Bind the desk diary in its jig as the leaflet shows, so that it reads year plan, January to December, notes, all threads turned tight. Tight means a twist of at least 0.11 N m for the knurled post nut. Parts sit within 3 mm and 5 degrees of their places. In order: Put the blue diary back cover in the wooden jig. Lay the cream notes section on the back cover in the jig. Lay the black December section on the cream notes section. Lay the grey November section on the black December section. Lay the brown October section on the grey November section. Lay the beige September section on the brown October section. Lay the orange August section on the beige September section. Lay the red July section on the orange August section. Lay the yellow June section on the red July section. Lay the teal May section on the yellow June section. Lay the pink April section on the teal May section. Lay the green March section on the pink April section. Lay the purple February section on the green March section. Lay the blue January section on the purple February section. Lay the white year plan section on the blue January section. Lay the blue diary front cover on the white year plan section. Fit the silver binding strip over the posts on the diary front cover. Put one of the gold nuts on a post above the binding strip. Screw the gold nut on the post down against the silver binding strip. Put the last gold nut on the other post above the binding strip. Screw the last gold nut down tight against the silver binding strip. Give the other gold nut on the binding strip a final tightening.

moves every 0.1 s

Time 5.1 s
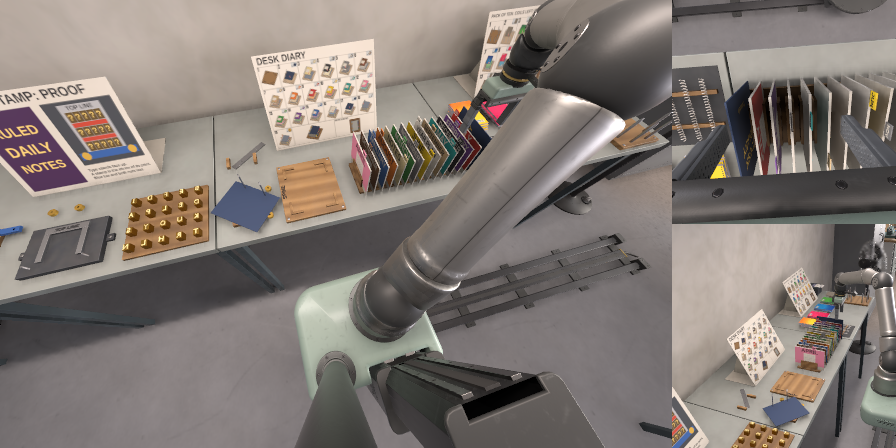C562 R603607385500600500404500473110e564528307 E484562

hold
R493500498
R481500496500502500500
R466500492500503500500
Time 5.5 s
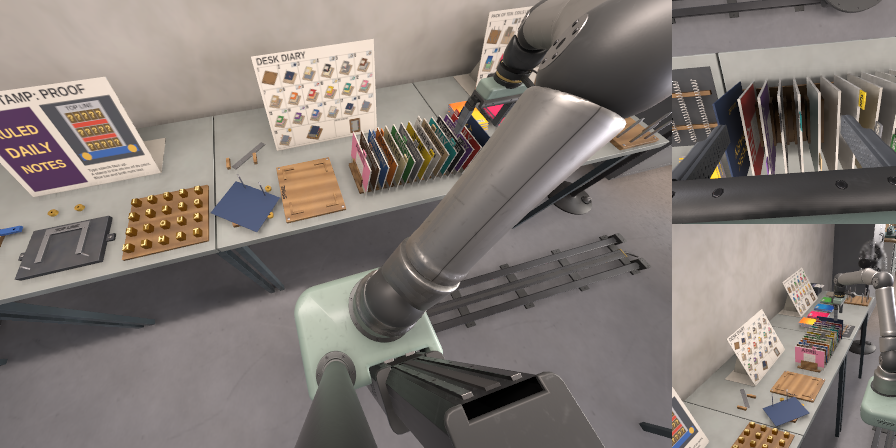C562 R597608384500600500403500475110e561526305 E484562

R453500489500504500500
R445499488500506500500
R443499487500506500500
R442500487500506500500
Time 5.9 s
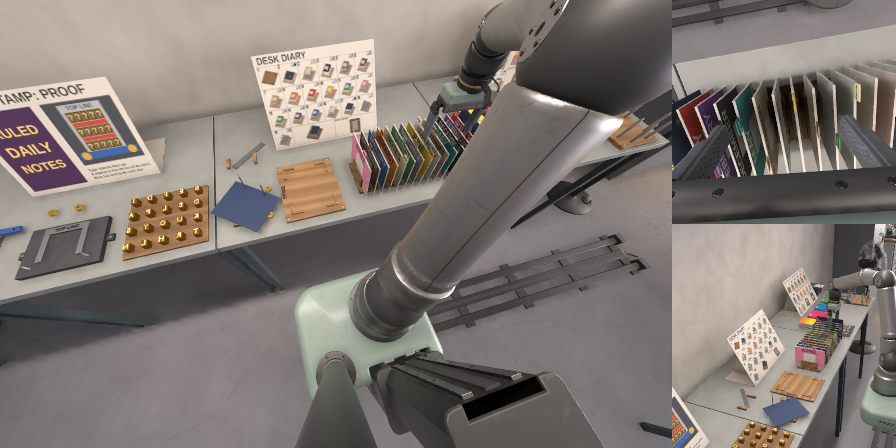C562 R576607379500600500402500482110e549520298 E484562

R442500487500507501500
R442500487499507501500
R443500487499507500500
R443499487500508500500
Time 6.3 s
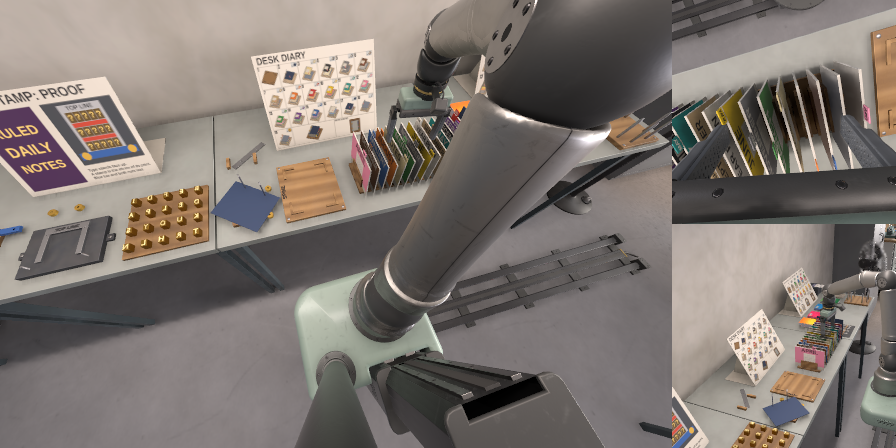C562 R551608374501600500400501492110e537516290 E484562

R443499487500508501500
R443500487500507501500
R442500487500507500500
R442500487500507500500
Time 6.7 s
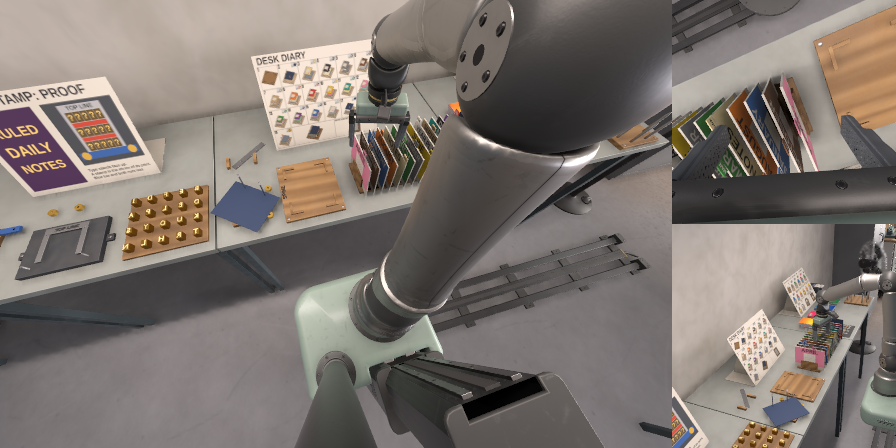C562 R522607367501600500400501506110e530514284 E484562

R442500487500507501500
R443500487500507501500
R443500487499507501500
R442501487499507500500
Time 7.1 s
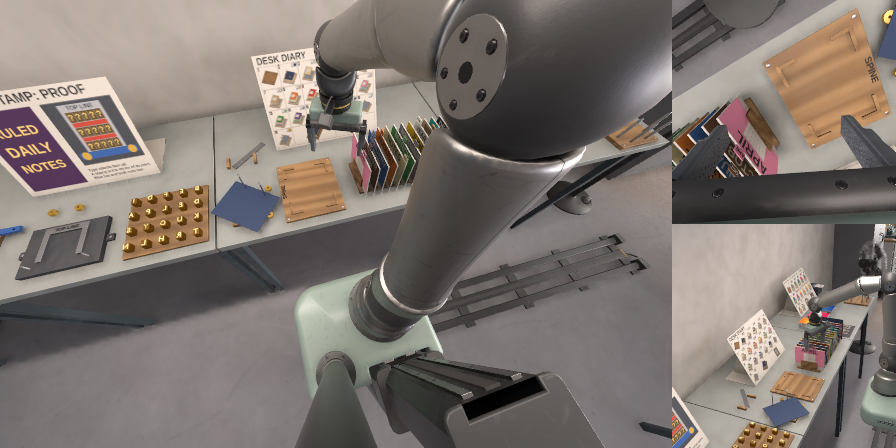C562 R500607362500600500401500515110e526514283 E484562

R443503488500507500500
R445508488500506501500
R449515489500505501500e499505525
R461517491500503501500
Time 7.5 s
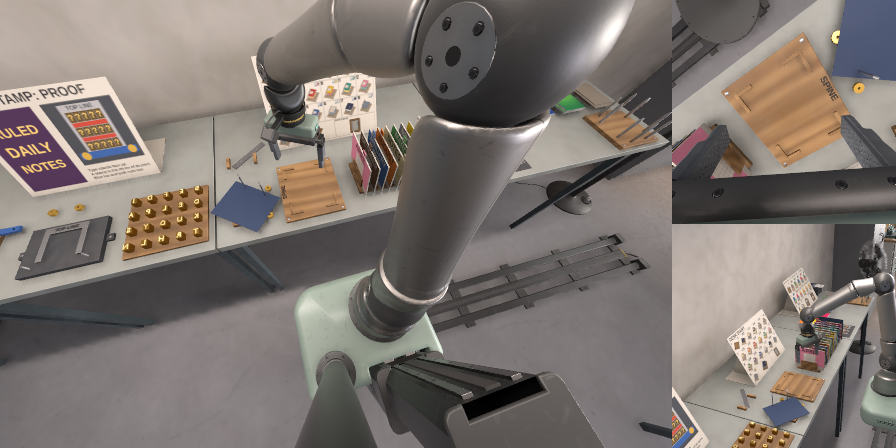C562 R473612356500600500403501525110e525515291 E484562

R478513495500502501500
R488508497
R493505499
R496503500
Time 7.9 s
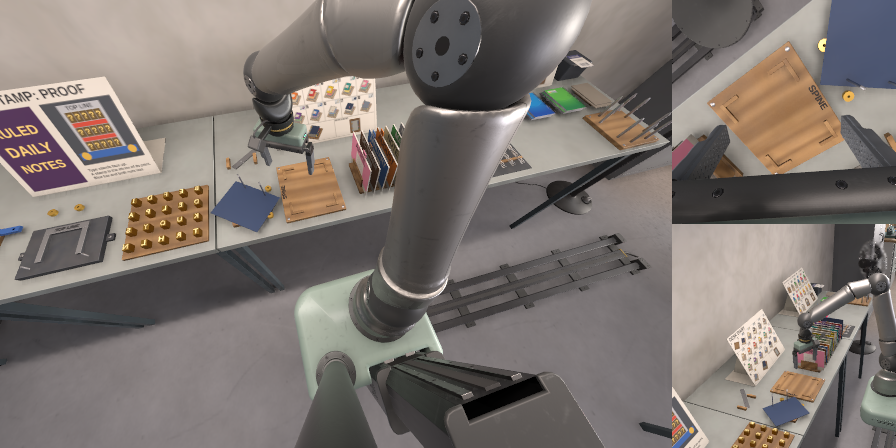C562 R468616355500600500403500526110e524517296 E484562

hold
hold
R500500499
hold
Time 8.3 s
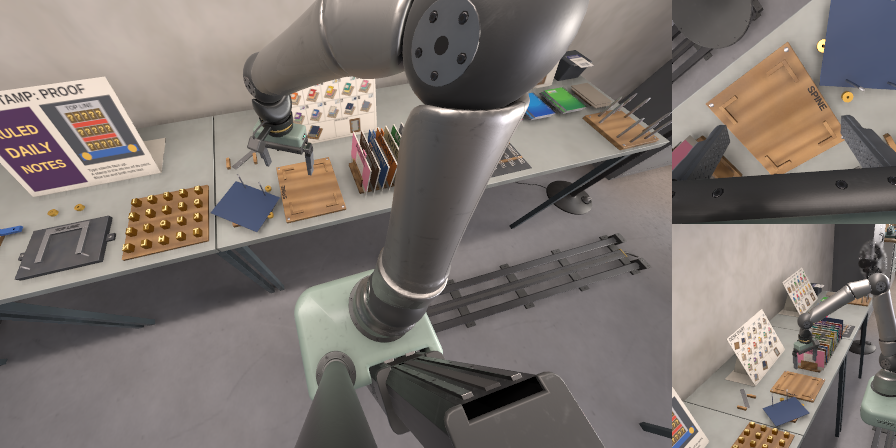C562 R468616355500600500403500526110e524517296 E484562

R500500500
hold
R493500502500501500500
R481500505
R467500509500503500500
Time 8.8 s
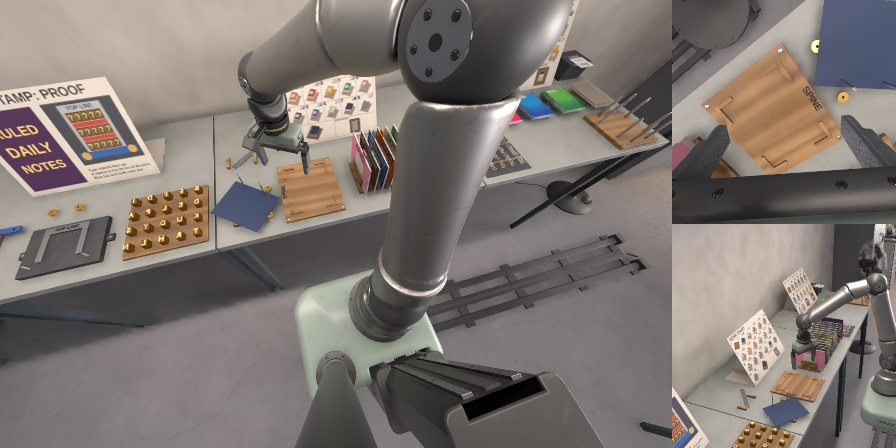C562 R464616356500600500404500527110e523518300 E484562

R454500512500505500500
R448506514500505500500
R447515514500506500500
R454527512501506500500e471526537
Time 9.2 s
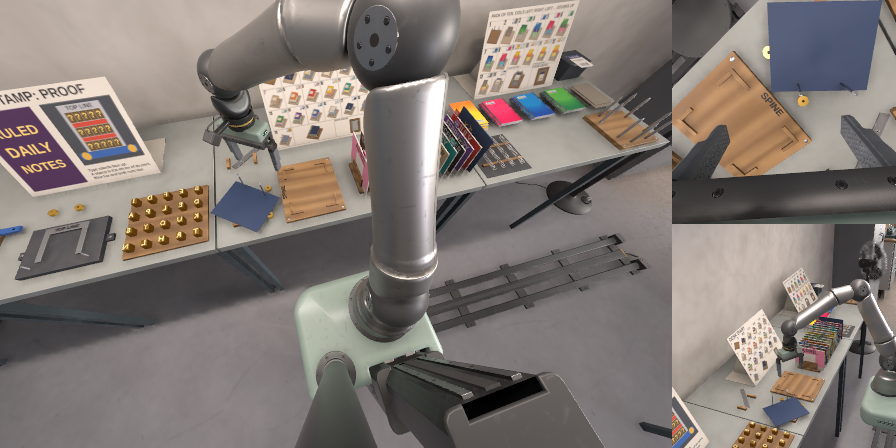C562 R443619362500600499406500535110e513526316 E484562

R464537510501505500500
R476534507
R486523503500501501500
R494513502
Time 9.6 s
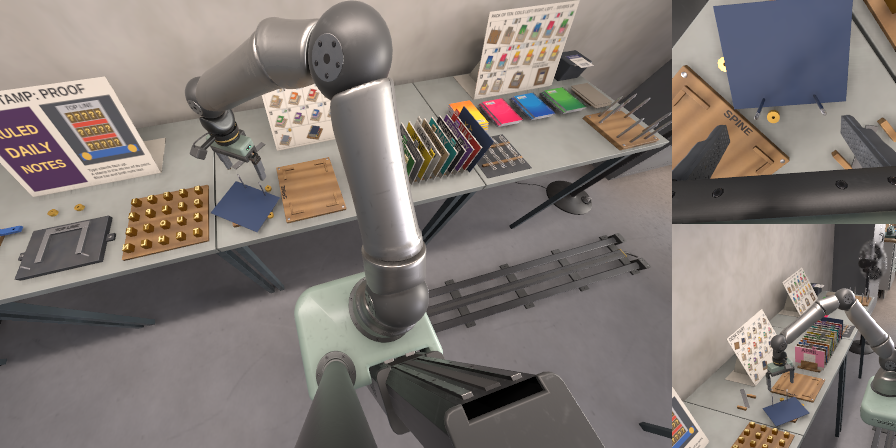C562 R431632365500600500408501539110e504535326 E484562

R497508502
R498504501
R499502500
hold
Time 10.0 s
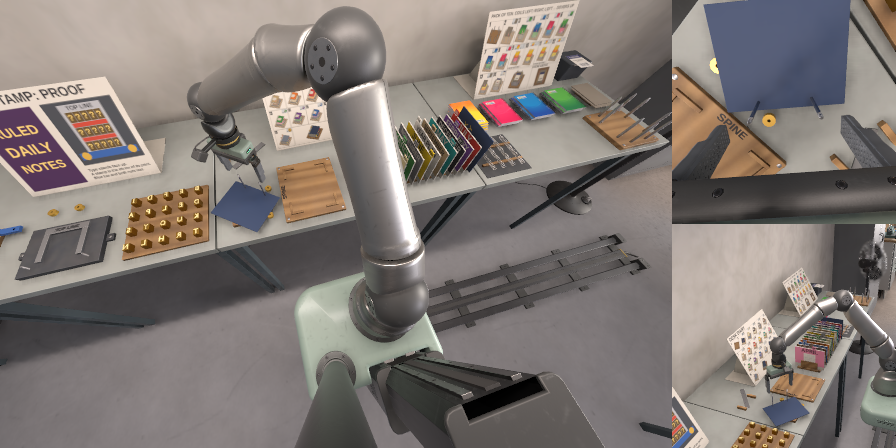C562 R430634365500600500408500539110e502537328 E484562

hold
hold
R500508500500501500500
R499517500
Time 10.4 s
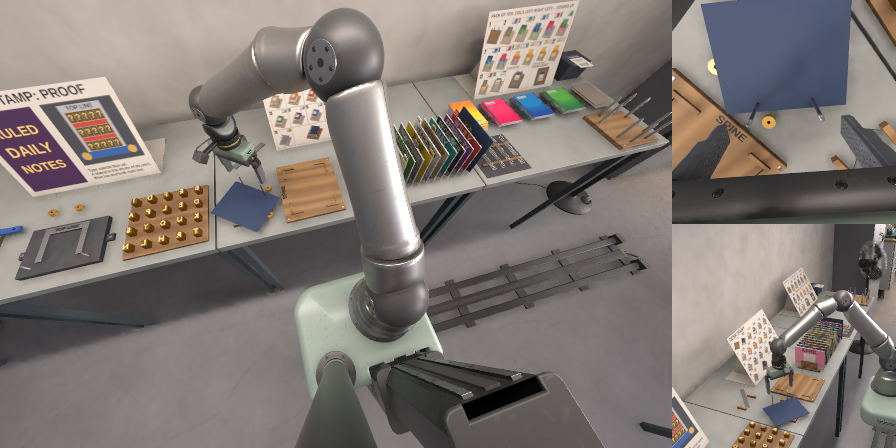C562 R430637365500600500408500540110e502537328 E484562

R499523500
R500525500
R500520500
R500514500
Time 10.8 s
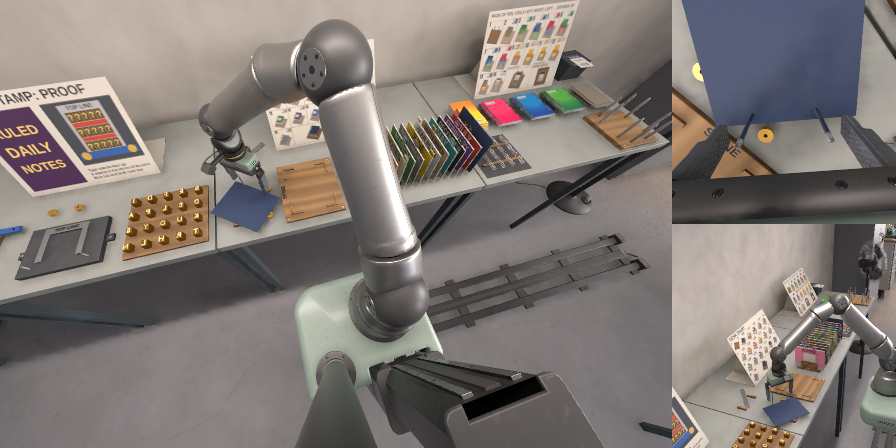C562 R430646365500600500408500540110e499541331 E484562

R500508500
R500504500
hold
hold
R500500500500500500460
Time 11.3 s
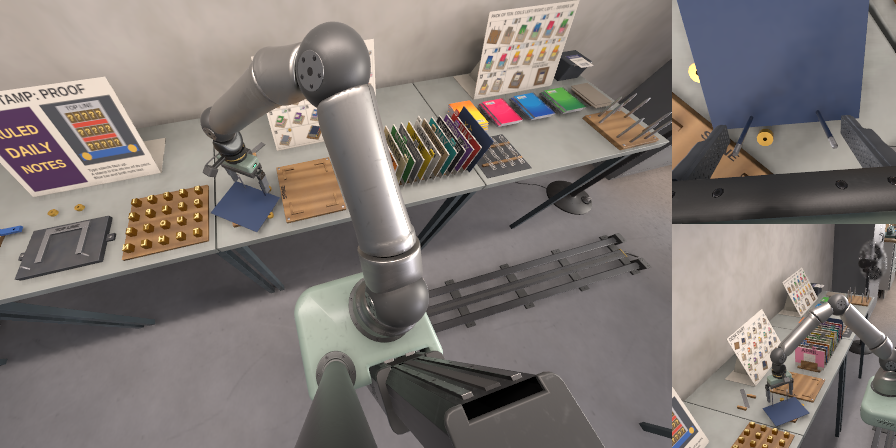C562 R430648365500600500408500540110e499541331 E484562

R500500500500500500460
R500500500500500500470
hold
R500499500
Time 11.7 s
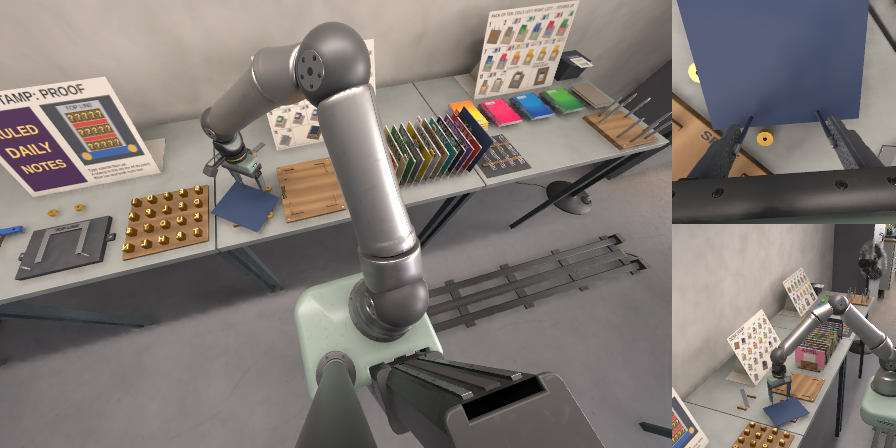C562 R430648365500600500408500540084e499541331 E484562

R501491500500499500500
R502483500500496500500
R507482500500486500500e513494499
R512487501500475500500e518495503
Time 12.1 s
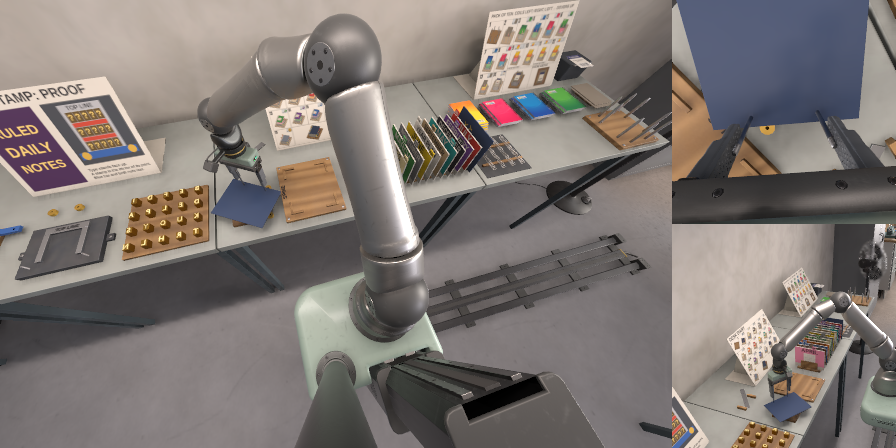C562 R431642365500600500405500530084e502539330 E484562

R517494502500466500500e520497505
R520498501500460500500e522499506
R521500501500458500500e523500507
R520500502500457500500e523501508
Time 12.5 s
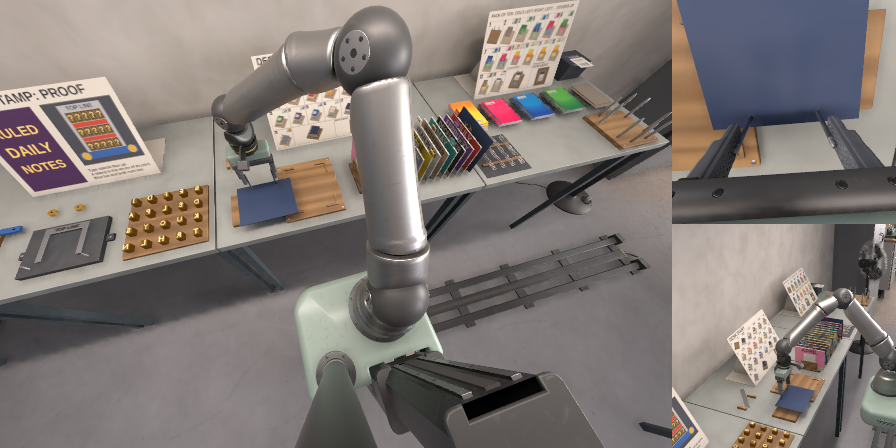C562 R440641366500600501406500465084e512538333 E484562

R519500502499457500500e522503508
R519501501499457499500e523504508
R519501501500457500500e523504508
R520500501500457500500e524504507
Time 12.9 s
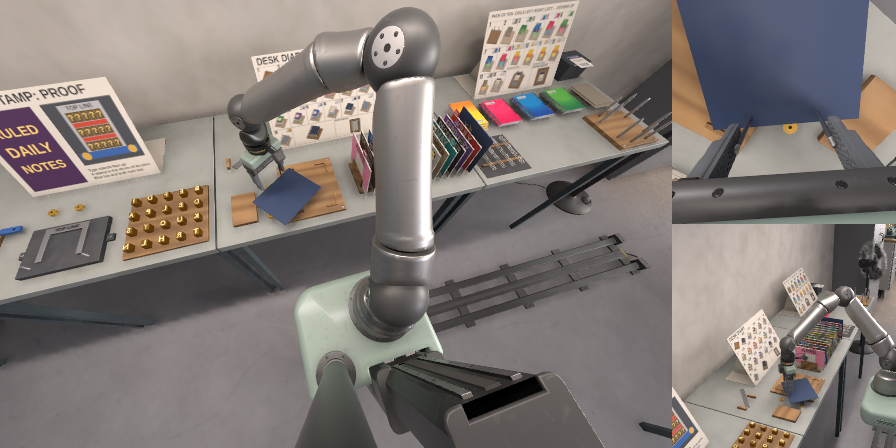C562 R448641367500600500441500419084e522540336 E484562

R521500501500457500500e525506507
R520501502500458500500e525507507
R520502502500461500500e524508506
R520503501499465499500e522508506
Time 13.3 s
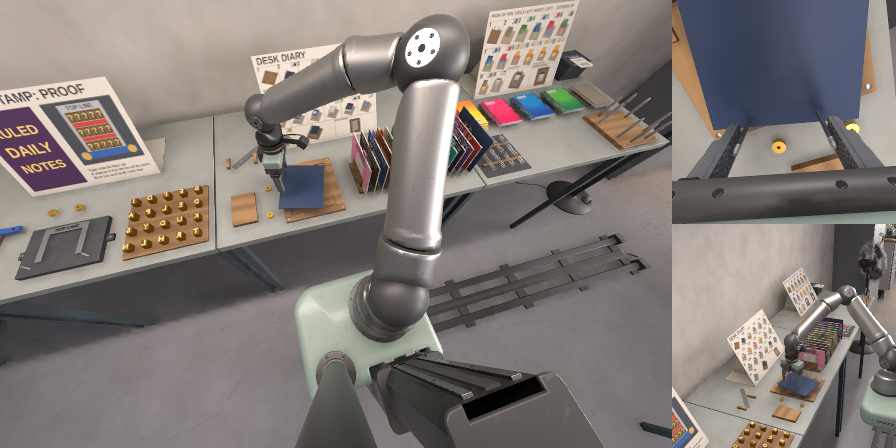C562 R458642367500600500507500400084e533542339 E484562

R515505501500477499500
R509506501500489500500
R504505500500495500500
R503503500
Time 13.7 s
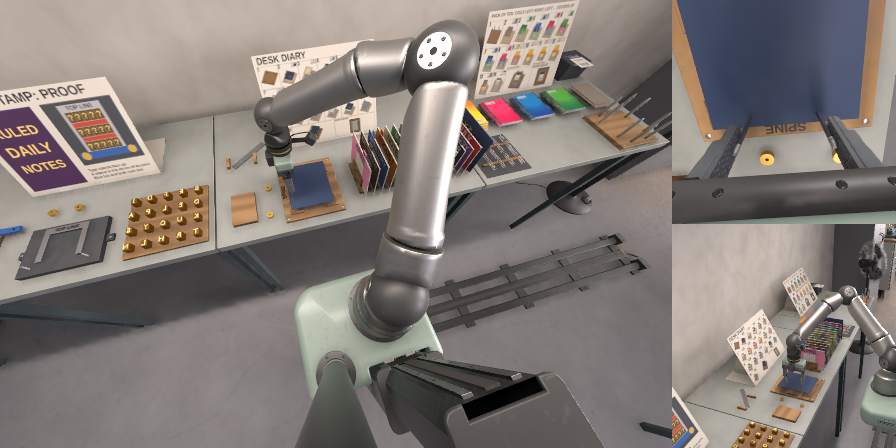C562 R462644367500600500524500403084e538544340 E484562

R502501500500499499500
R501500500
R500500500500499500500
hold
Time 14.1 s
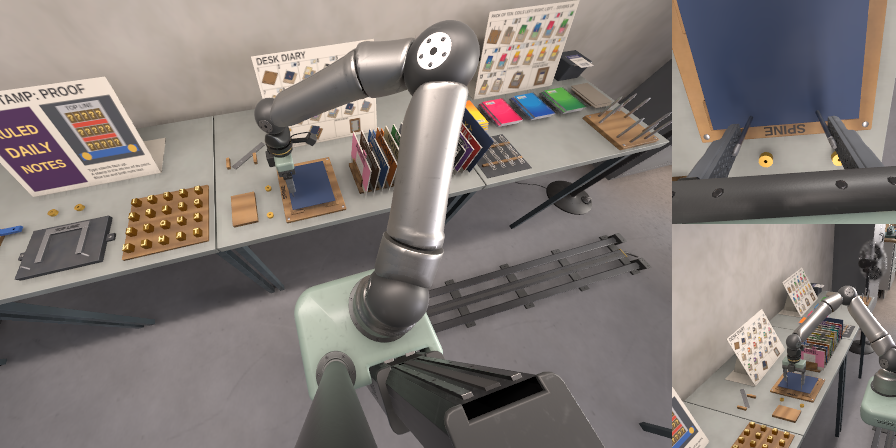C562 R462644368500600500526500403084e538544340 E484562

hold
hold
R500502501
R500505502
R500505501
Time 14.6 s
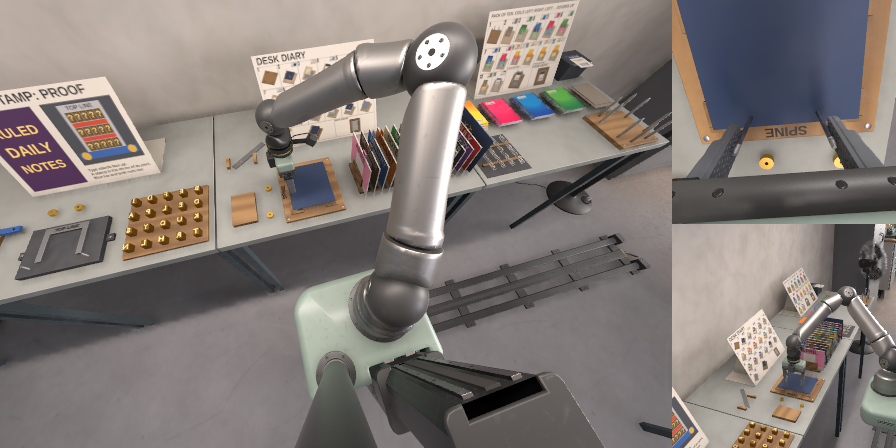C562 R462646368500600500526500403084e538545341 E484562

R500504500
R500504500
R500505500
R500504500
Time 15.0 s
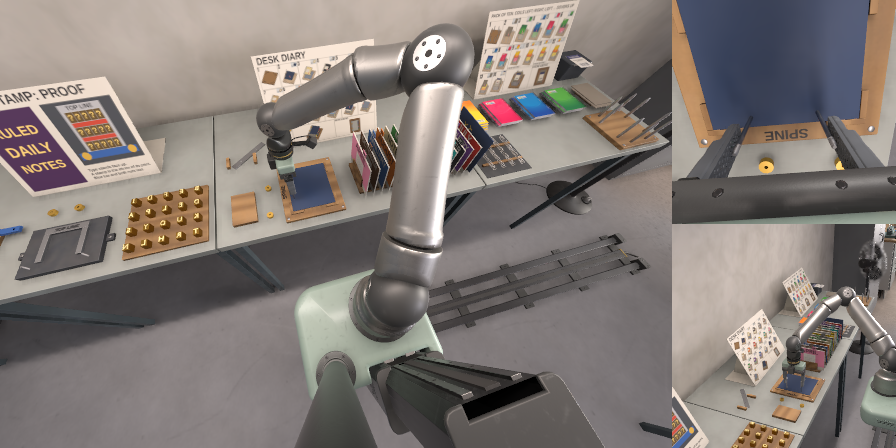C562 R462647368500600500526500403084e537546341 E484562

R500503500
R500502500
hold
hold
R500500500500500500524
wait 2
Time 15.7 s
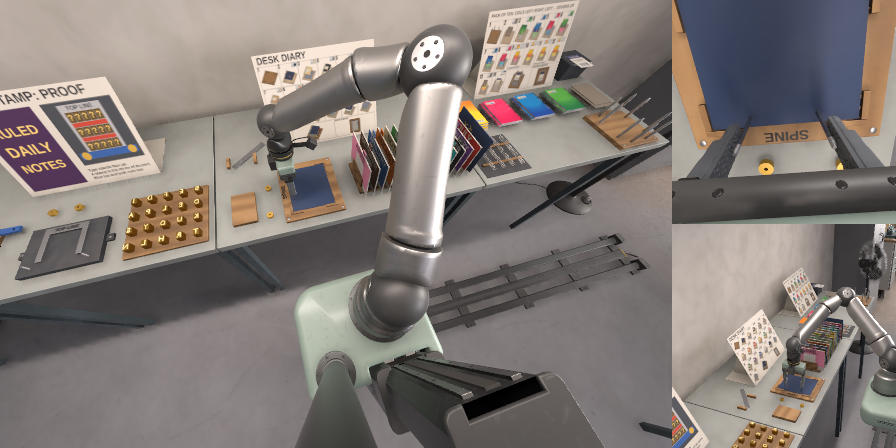C562 R462648368500600500525500403084e537546342 E484562

hold
hold
hold
R500498500
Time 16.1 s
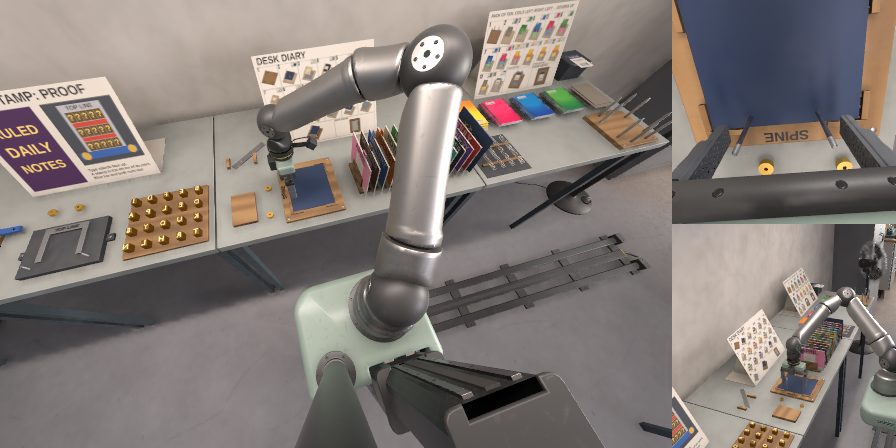C562 R462648368500600500526500403108e537546342 E484562

R500487500
R500475500500501500500
R500465501501503500500e507486486
R499459502502506502500e507483482
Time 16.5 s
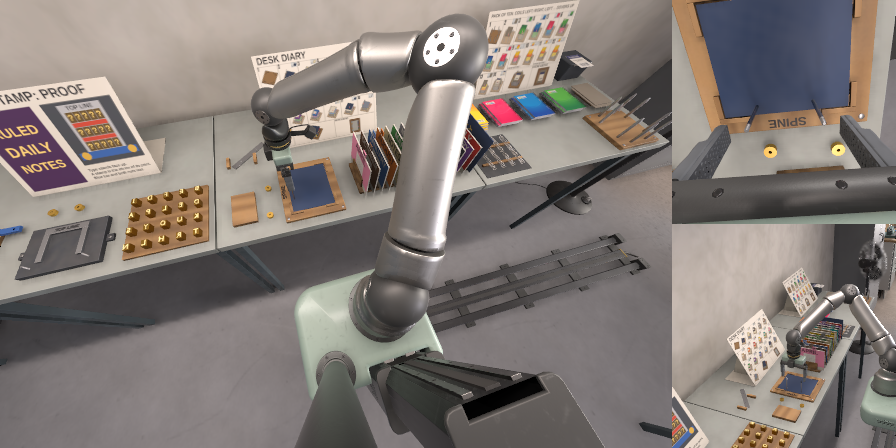C562 R462638368500600501524501403108e539542338 E484562

R496459505506519506500e506475471
R494460508510533511500e502468460
R493462510511540515500e499466453
R492463512510542518500e494467450
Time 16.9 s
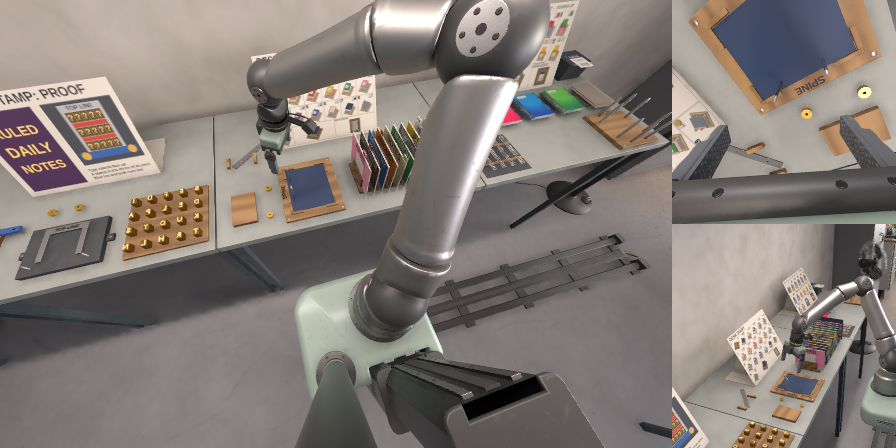C562 R459618372486597519471515405108e540529321 E484562

R491464512509542521500e491471448
R492464511507541524500
R493463511505540526500
R492462512504538528460
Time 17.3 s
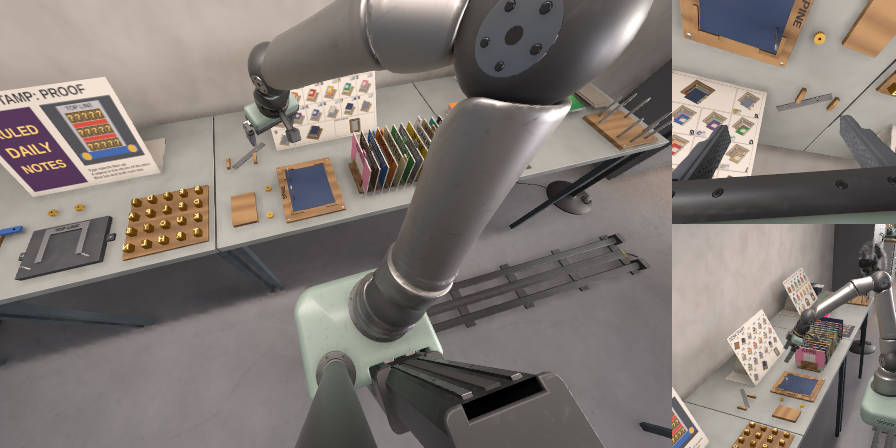C562 R456604377473588539423504437108e534518298 E484562

R492464511502531526460
R494469509501523521460
R497482506501513512460
R499495501501504504460
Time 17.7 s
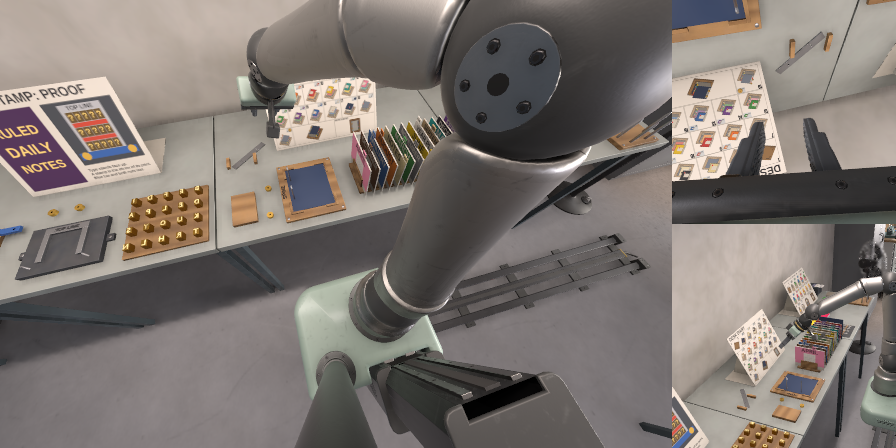C562 R454592380464577553408479468038e527514283 E484562

R500500501500500500479
hold
hold
hold
hold
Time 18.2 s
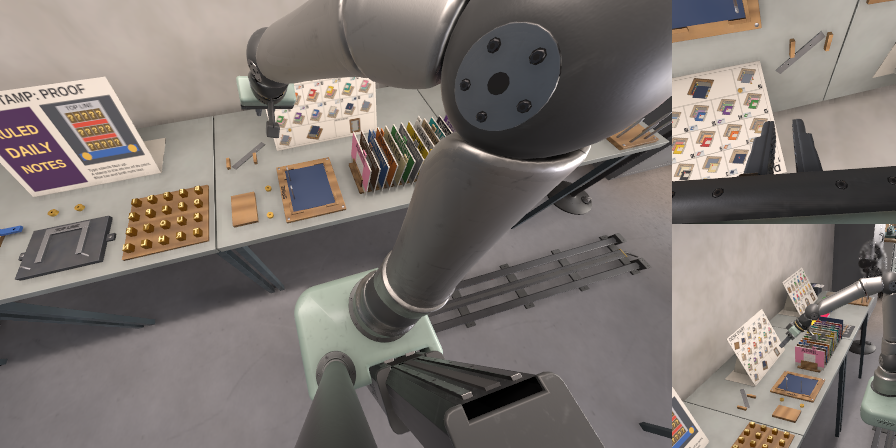C562 R454592380464577553407479468017e527514283 E484562

R499500500500499501500
R497499500501499501500
R494498500502499501500
R491497499503498502500
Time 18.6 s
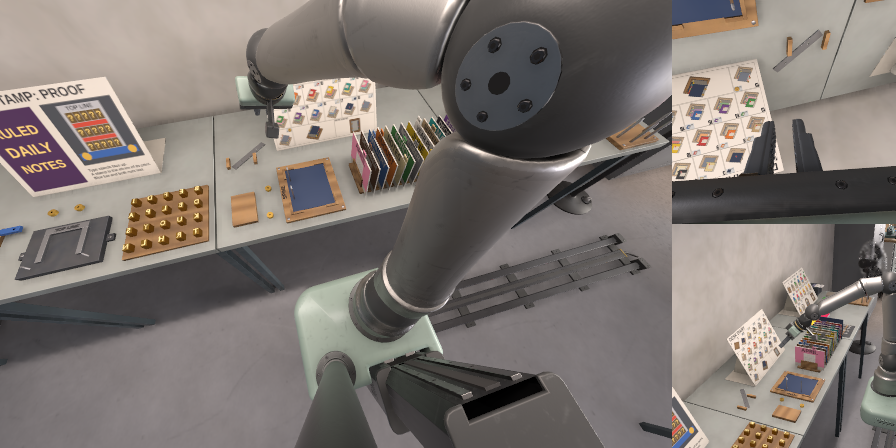C562 R453591380463576553408478467017e527514283 E484562

R490496500503497503500e496500497
R489494501504497503500e495500496
R486492501506496503500e495500496
R485490501507496504500e495499496
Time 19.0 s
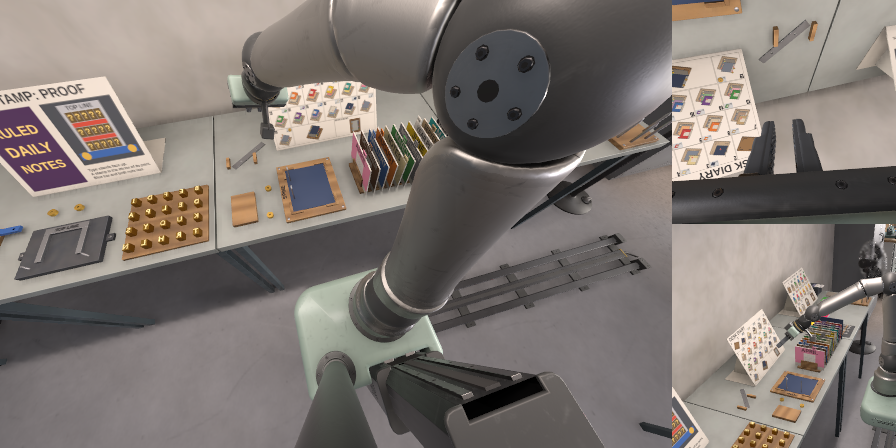C562 R447588381457570556411477461017e525514282 E484562

R485488501508496504500e495499495
R484486501509496504500e495500494
R484483502510497505500e494500493
R484479502511497506500
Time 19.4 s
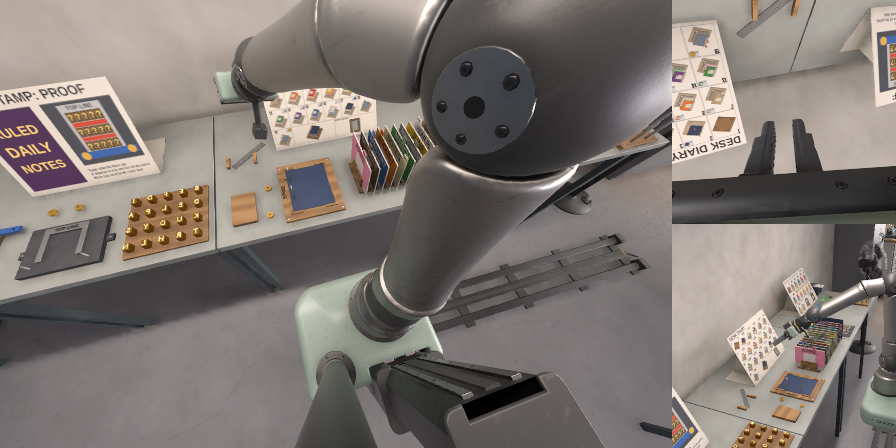C562 R441583381450561562414477454017e523514279 E484562

R486476502513498506500
R489473503514499506500
R490469501515499505500e498499489
R493466501516500505500e500499489
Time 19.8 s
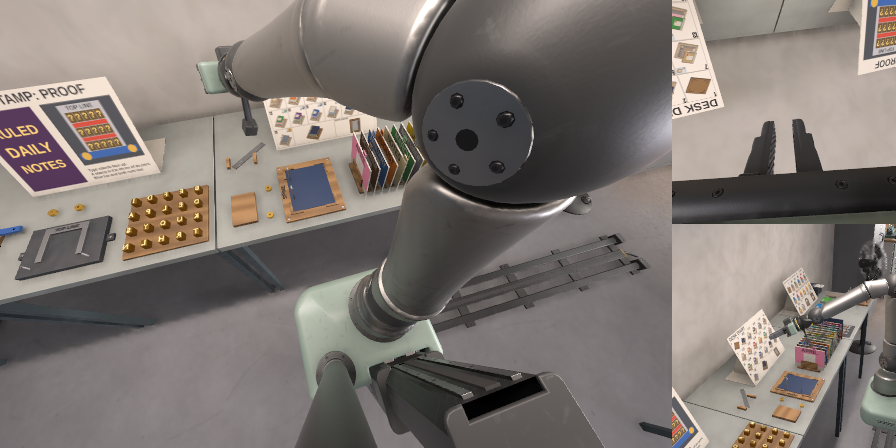C562 R435571382443541572418480446017e521514275 E484562

R497463501517502506500e501500488
R502461502517504506500e502500488
R506459501517505506500e504500488
R512458500517507506500e506500488
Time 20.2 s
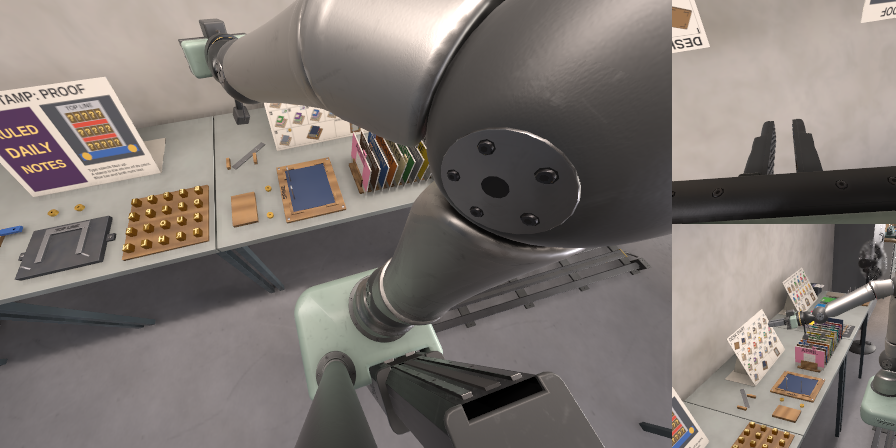C562 R435553383445516582417487446017e522513269 E484562

R517458500516509506500e508500488
R522459499516511505500e509500489
R527461498515512505500e511500491
R532464498513514505500e513500492
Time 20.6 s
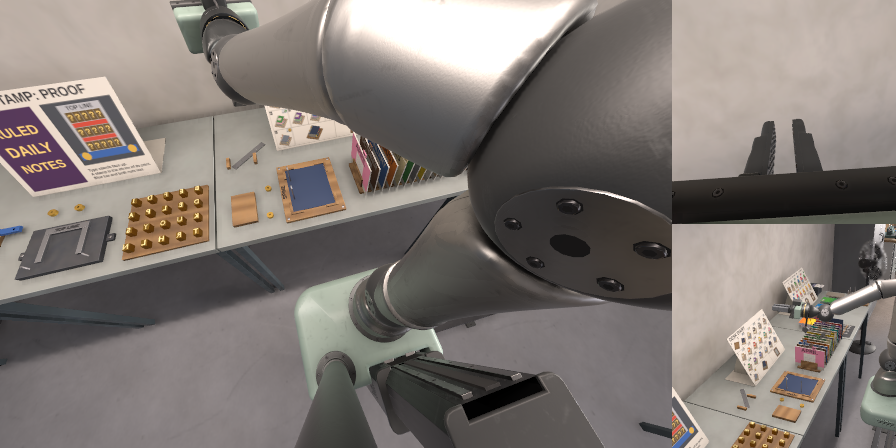C562 R445535382458491590410492457017e527513264 E484562

R536468498511515504500e514501494
R539473498509516504500e515501495
R542478498507517504500e515501497
R544483498505517503500e516501498
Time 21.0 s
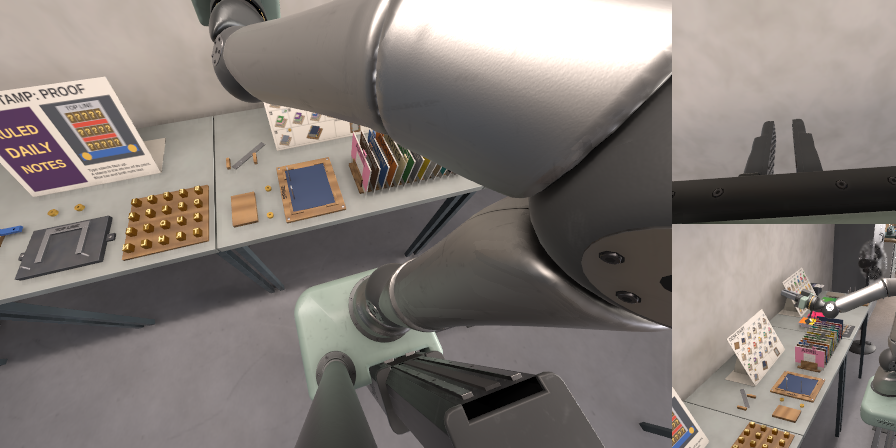C562 R462523381481477595403490479017e533514261 E484562

R544489498502518502500e516501500
R544494497500518502500e516501502
R543500498498517502500e516502503
R541504498497516501500e515502504
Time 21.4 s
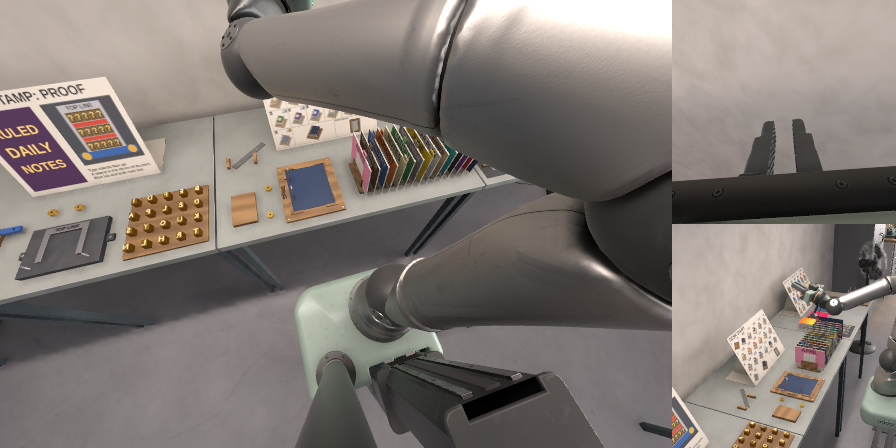C562 R482520380507476597401488505017e541514262 E484562

R538507498495516500500e513502505
R535510497494515500500e513501507
R532512497493513500500e512501507
R529514497493512499500e511501507
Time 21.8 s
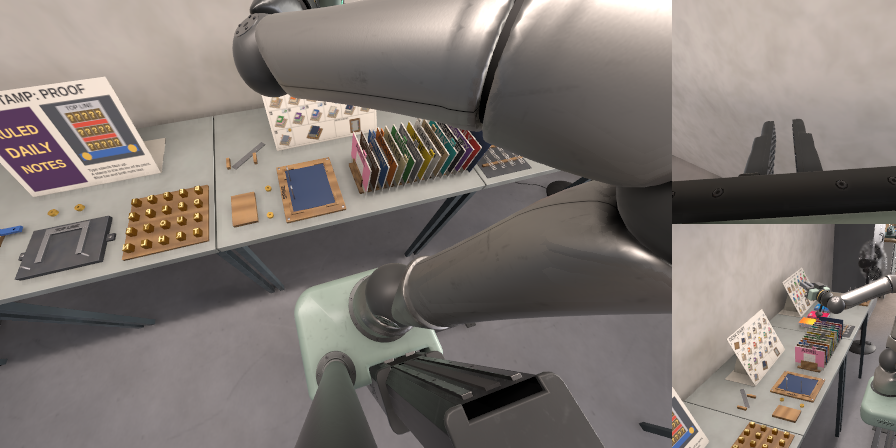C562 R497524379528484595404489527017e547515264 E484562

R526515497493511499500e509502508
R522514497492510499500e508502507
R519513497493509499500e507501506
R515512497494507499500e505501506
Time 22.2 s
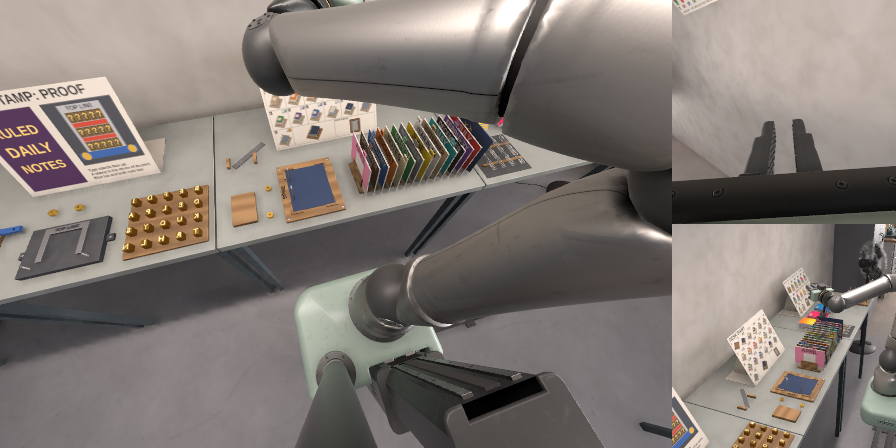C562 R508530377542494590409495542017e551516267 E484562

R512510498494505499500e505501505
R509508498495504499500e504501504
R506506498497503499500e502501503
R503503499
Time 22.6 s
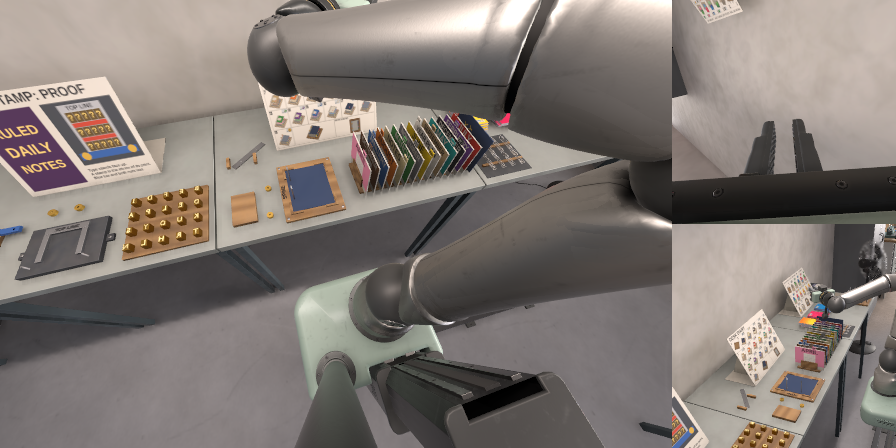C562 R512534376548499588412500548017e553516269 E484562

R502501500499501500500
hold
hold
hold
B500499501
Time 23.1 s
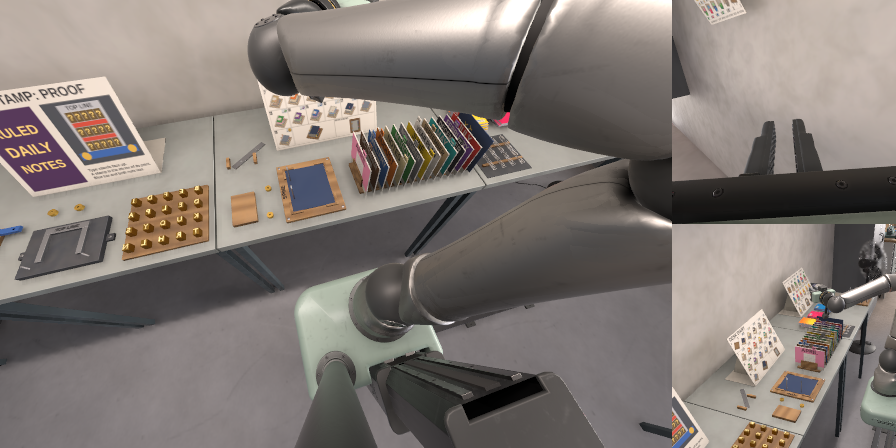C562 R512534376549500587413500549017e553516269 E484562

B500494506
B500486513
R501500500 B499477521
B499469528
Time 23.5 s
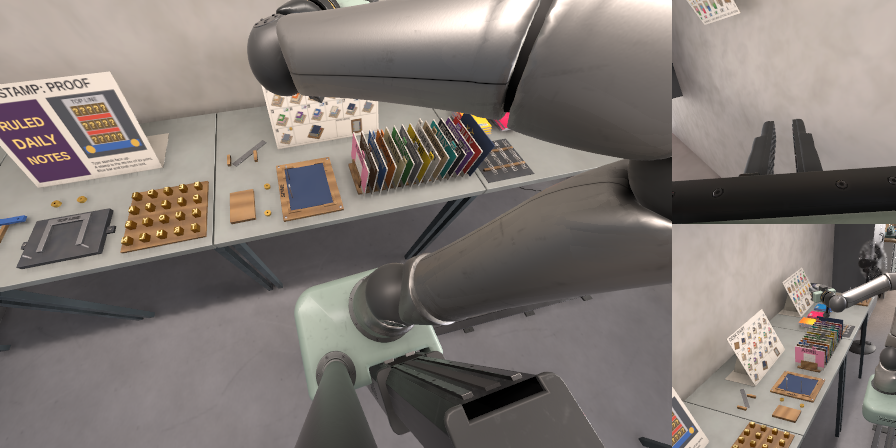C562 R512534376549500587413500549017e553516269 E484562

B498462534
B496456539
B495450545
B493444550
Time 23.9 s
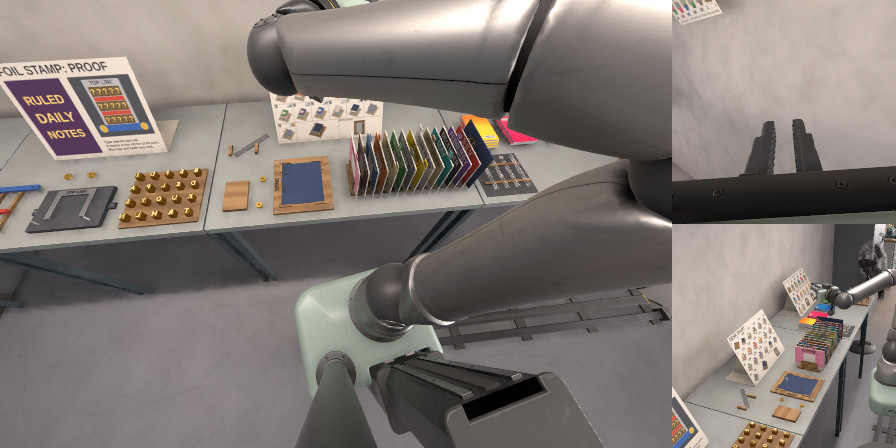C562 R512534376549500587413500549017e550516268 E484562

B490440553
B486437556
B483435558
B480434559
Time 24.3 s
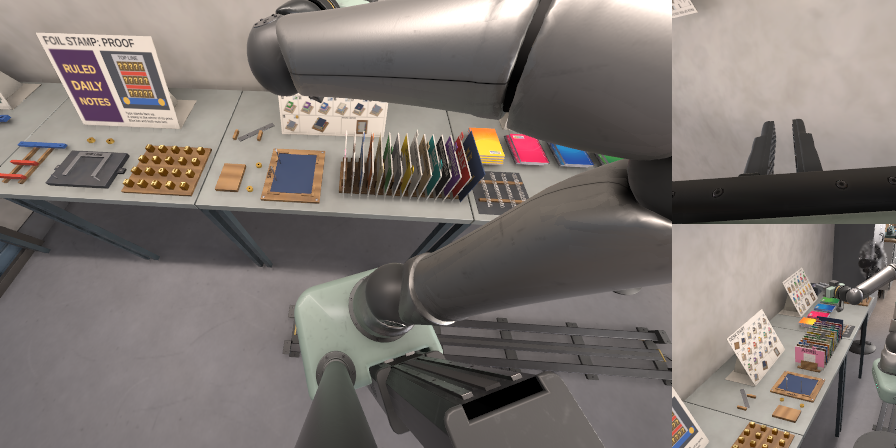C562 R512534376549500587413500549017e549516269 E484562

B477435560
B474436559
B472439558
B471444555
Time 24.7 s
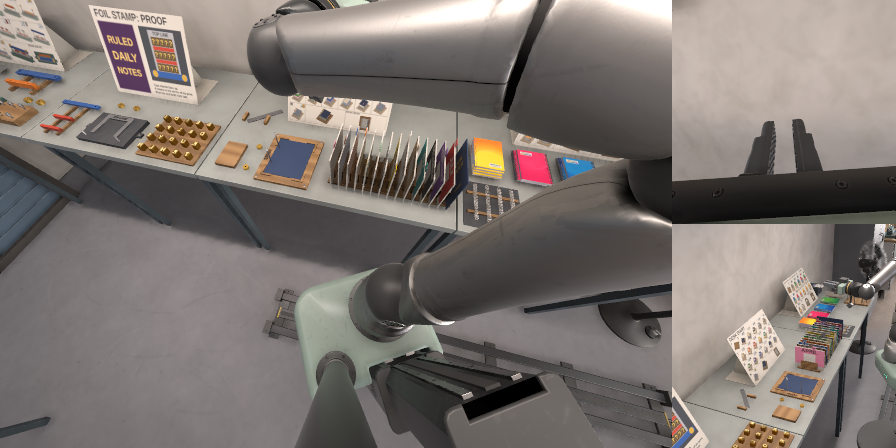C562 R512534376549500587413500549017e549516270 E484562

B470450551
B471455547
B473460543
B475467537
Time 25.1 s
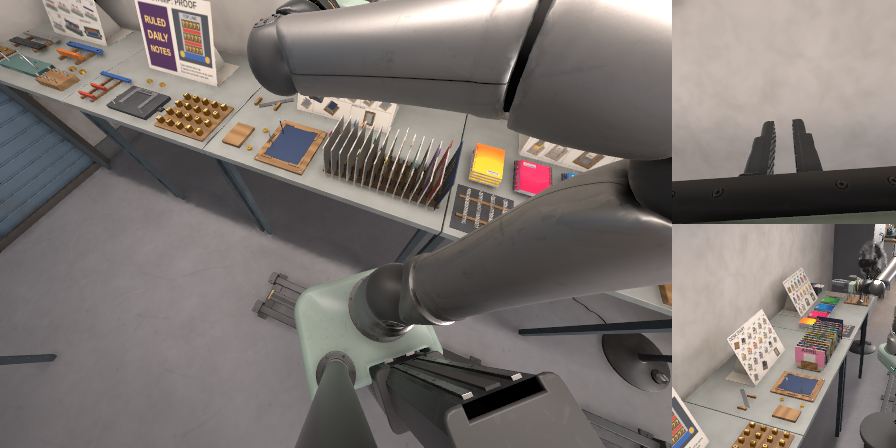C562 R512534376549500587413500549017e552516269 E484562

B478473531
B483479525
B488486518
B493492510
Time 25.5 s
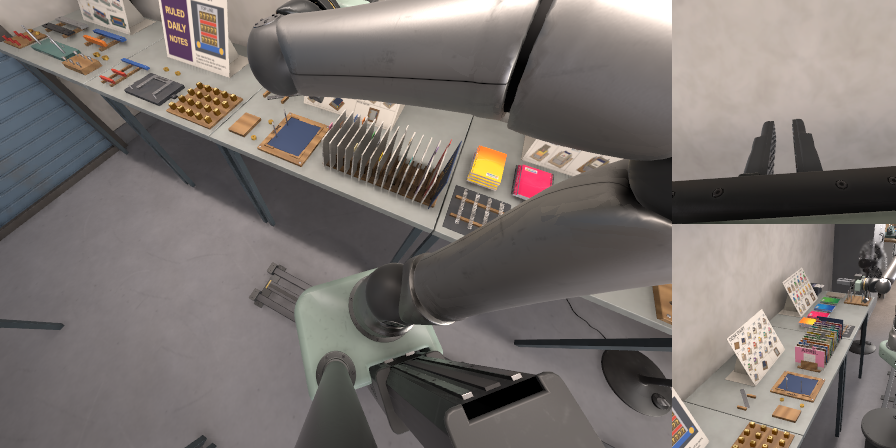C562 R512534376549500587413500549017e552516269 E484562

hold
hold
hold
hold
